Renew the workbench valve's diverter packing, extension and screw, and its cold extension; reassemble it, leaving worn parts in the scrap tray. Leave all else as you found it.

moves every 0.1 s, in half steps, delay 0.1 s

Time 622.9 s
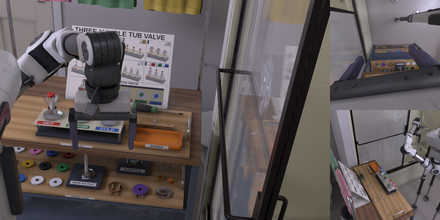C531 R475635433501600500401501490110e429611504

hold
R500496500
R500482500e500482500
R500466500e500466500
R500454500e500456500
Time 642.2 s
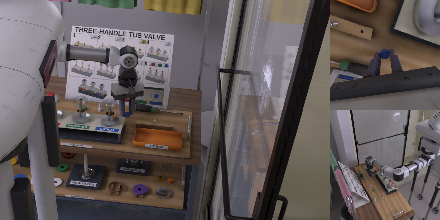C531 R478705577500600500410500456023e390635555

R500520500
hold
hold
hold
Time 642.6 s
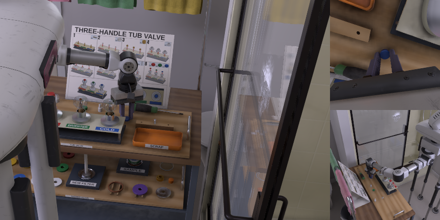C531 R478709578500600501410500456023e390637555

hold
R500502500498500501510
hold
R500502500500500500500
hold
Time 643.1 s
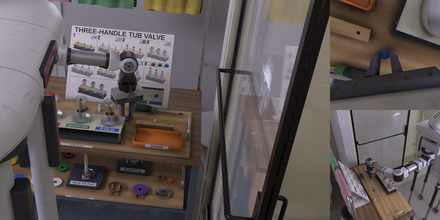C531 R478709578500600500410500456023e390638555

hold
hold
hold
hold
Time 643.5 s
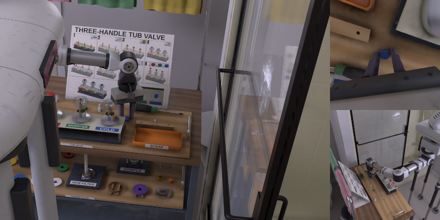C531 R478709578500600500410500456033e390638555

hold
hold
R501474502499498498500
R504450505500492496506
R518446522496464482500
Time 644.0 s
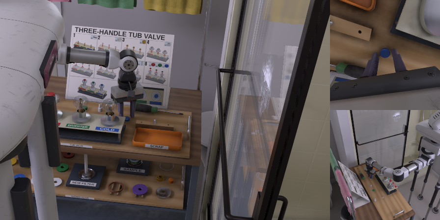C531 R478704578502600500411501454033e389635555

R531458540491436469511
R539466552486424462500
R540470554481422461516
R539472552475424463500
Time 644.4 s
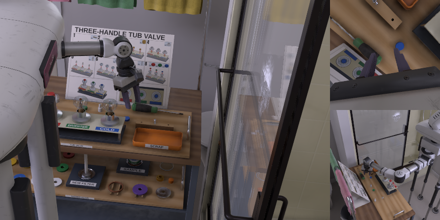C531 R485696587524597497442512420049e386637555

R535474549472430465503
R528480540475446472500
R519486529481462480500
R512492514490480489500
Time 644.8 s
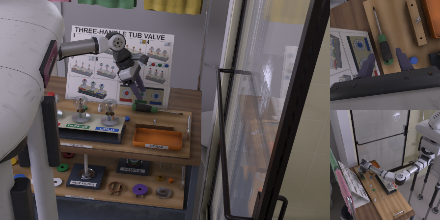C531 R492691596547588496486502401052e384643554

hold
R500500500
hold
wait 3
Re499474503
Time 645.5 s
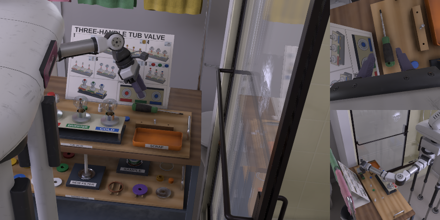C531 R492691597550587496492500400052e384645554

Re500452504
Re496444502
hold
hold
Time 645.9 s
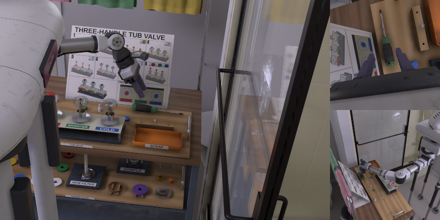C531 R492691597550587496492500400052e384636555

hold
R499524498e497496499
R496550495500502500500e497508499
R496562495e500524500
